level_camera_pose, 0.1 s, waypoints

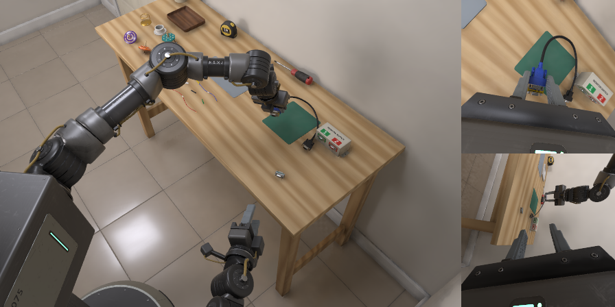R 5 885 465, 25 26 93, -18 -93 31, 46. L 100 945 909, 26 89 37, 91 -9 -41, 33. Camera 1049, -5 79 61, 100 6 0
R501721366525526593482407531046 L525736477526589537591491459033

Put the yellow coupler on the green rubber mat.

L531742485529587540584497445000
